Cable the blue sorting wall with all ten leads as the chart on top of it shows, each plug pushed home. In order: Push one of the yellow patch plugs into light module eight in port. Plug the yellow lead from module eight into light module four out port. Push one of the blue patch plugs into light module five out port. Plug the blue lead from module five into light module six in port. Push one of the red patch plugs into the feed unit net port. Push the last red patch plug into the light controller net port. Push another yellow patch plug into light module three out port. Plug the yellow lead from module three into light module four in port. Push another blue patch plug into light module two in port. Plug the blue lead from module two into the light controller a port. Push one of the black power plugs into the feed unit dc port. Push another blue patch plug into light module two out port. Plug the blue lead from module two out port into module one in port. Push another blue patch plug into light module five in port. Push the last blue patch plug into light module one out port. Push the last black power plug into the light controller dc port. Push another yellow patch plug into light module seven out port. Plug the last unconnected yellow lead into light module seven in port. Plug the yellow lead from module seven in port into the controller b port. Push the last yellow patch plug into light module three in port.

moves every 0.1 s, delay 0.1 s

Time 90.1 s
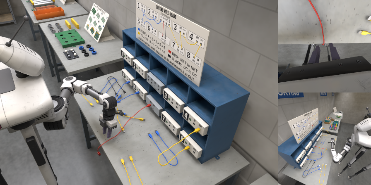C538 R452775495485598485569500428032e391728561

R498504499501505500503
R497509498501510500500
R496514498501511500500e505502499
R497517498500509500500e501503500
R498519499500506500500e501505499
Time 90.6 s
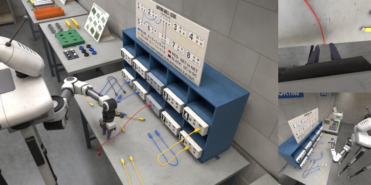C538 R451778494483598488561500421035e393729561

R499520500e499511498
R500520501e498511498
R500519500
R500518500
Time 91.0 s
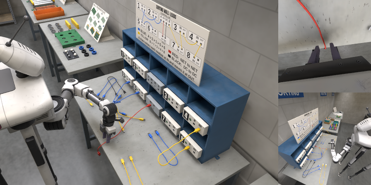C538 R450786494483598489557500418035e392733560

R500515500
R500509500
hold
hold
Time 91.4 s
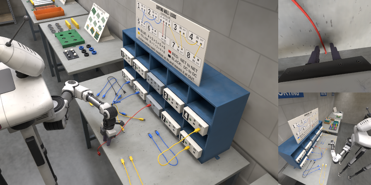C538 R450792494483598488557500418035e392735560

R500500500500500500465
hold
hold
hold
hold
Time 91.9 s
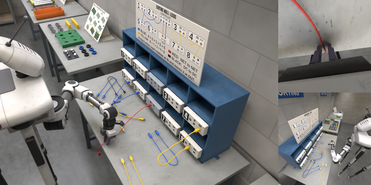C538 R450792494483598489557500418013e392735560

hold
hold
hold
R501489501500498500500
R502477501500497500500
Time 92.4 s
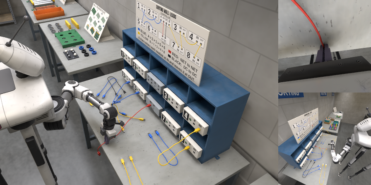C538 R450792494483598489557500418003e392735560

R503465502500496500500
R504460502500495500500
R506458503500492500500e505478502
R508460504500488500500e502477503
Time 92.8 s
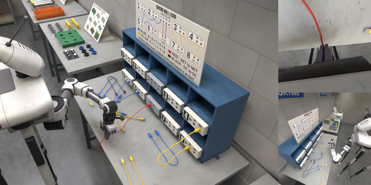C538 R451780495484598488561500421003e392730561

R513470507499482500500
R518483509499477500500
R520493511500474501500
R520499511500473501500
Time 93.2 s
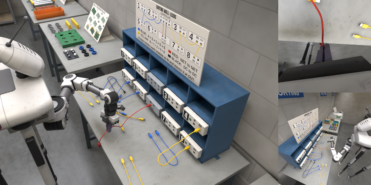C538 R456768497487598484578500437003e393724561

R519506510500474500500e497499500
R517512509500476499500e497502499
R515518508500480499500e497507499
R513524508500482500500e498510499
